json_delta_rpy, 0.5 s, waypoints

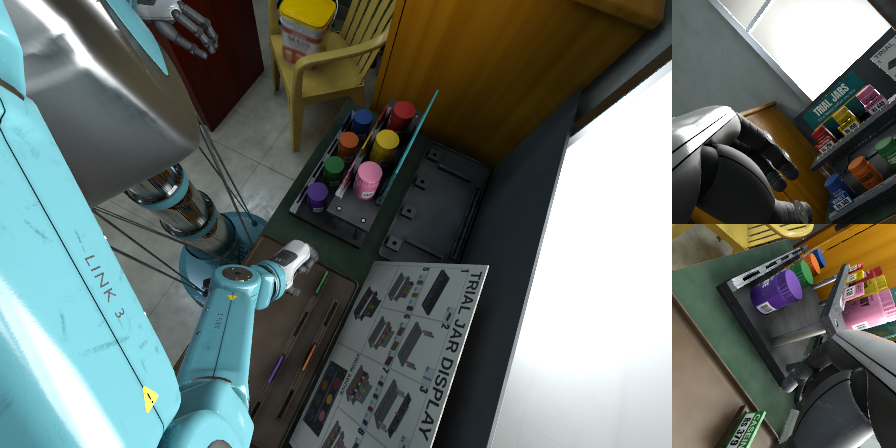R 147 -369 953, 15 -30 -94, 90 44 0, 42, tips 15 7 124, 14 86 125, 6 43 74. L 246 141 1079, 42 -52 -74, -48 57 -67, 22, tips 15 -28 125, 21 -65 125, 4 -65 126. Base. Camera 85 -481 1578, 27 24 -93, 79 -61 7

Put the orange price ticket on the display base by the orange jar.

{"right": {"position": {"x": -89.6, "y": -134.1, "z": -35.9}, "rotation": {"roll": 0.0, "pitch": 0.1, "yaw": -0.1}, "thumb": {"thumb_x": 0.0, "thumb_y": 0.1, "thumb_z": 0.0}, "index": {"index_x": 0.1, "index_y": -0.4, "index_z": 0.0}, "middle": {"middle_x": 0.0, "middle_y": 0.0, "middle_z": -0.4}}, "left": {"position": {"x": -0.1, "y": 0.2, "z": 0.2}, "thumb": {"thumb_x": 0.1, "thumb_y": -0.4, "thumb_z": 0.0}, "index": {"index_x": 0.0, "index_y": 0.8, "index_z": 0.0}}}
